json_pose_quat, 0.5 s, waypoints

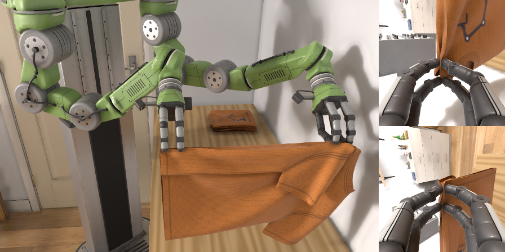R 526 -101 1165, 66 -49 -57, -46 34 -82, 1, tips 18 -5 146, 18 12 146, -18 8 146, -18 -8 147. L 768 224 1167, 66 -49 -57, -46 34 -82, 0, tips 18 5 147, 18 -11 148, -18 -6 147, -18 8 147. Base. Camera 1032 -485 1554, -67 58 -46, 65 76 0
{"right": {"position": [0.526, -0.101, 1.165], "rotation": [0.208, -0.398, 0.791, -0.414], "gripper": 0.001, "thumb": [0.018, -0.005, 0.146], "index": [0.018, 0.012, 0.146], "middle": [-0.018, 0.008, 0.146], "ring": [-0.018, -0.008, 0.147]}, "left": {"position": [0.768, 0.224, 1.167], "rotation": [0.209, -0.399, 0.792, -0.413], "gripper": 0.000, "thumb": [0.018, 0.005, 0.147], "index": [0.018, -0.011, 0.148], "middle": [-0.018, -0.006, 0.147], "ring": [-0.018, 0.008, 0.147]}, "base": [0.000, 0.000, 0.000]}

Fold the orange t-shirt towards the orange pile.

{"right": {"position": [0.502, -0.082, 1.154], "rotation": [0.202, -0.403, 0.797, -0.401], "gripper": 0.000, "thumb": [0.018, 0.023, 0.128], "index": [0.018, -0.028, 0.120], "middle": [-0.018, -0.031, 0.118], "ring": [-0.018, 0.031, 0.119]}, "left": {"position": [0.743, 0.242, 1.155], "rotation": [0.204, -0.402, 0.798, -0.400], "thumb": [0.018, -0.024, 0.128], "index": [0.018, 0.031, 0.118], "middle": [-0.018, 0.035, 0.116], "ring": [-0.018, -0.032, 0.118]}}
